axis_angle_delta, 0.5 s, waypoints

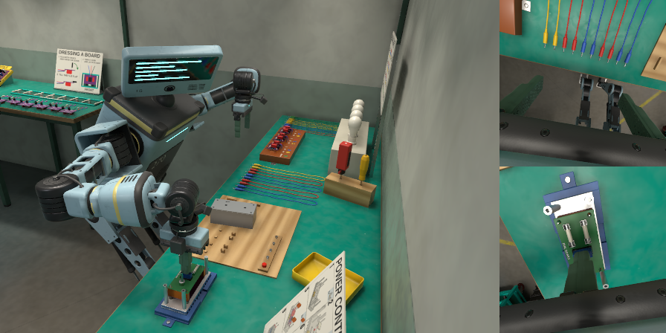R 469 -515 90, 0 0 -100, 100 0 0, 0. L 364 208 211, 1 1 -100, 0 -100 -1, 110. Base. Camera 828 -1160 732, -27 86 -43, 95 31 4

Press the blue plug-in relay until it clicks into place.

right position: 0.0 0.0 -0.4; rotation: 0.43 0.87 0.23 0.1
left position: 0.0 0.0 0.0
base: 0.0 0.0 0.0
